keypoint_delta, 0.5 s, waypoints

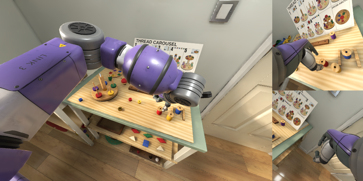R 466 205 199, 0 100 0, 17 0 99, 12, tips 17 28 106, 18 66 108, 6 43 74, -10 40 66. L 123 354 277, -1 100 0, 20 0 -98, 26, tips 15 -18 125, 15 -75 125, 7 -44 74, -10 -40 66. Base. Head 20 43. Camera 437, 0 68 73, 100 0 0

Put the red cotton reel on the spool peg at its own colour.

R500500500499500495501500504t500500500i499500500m500500500r500500500 L498539499504500496504501505t500500500i500500500m500500500r500500499 B500500500
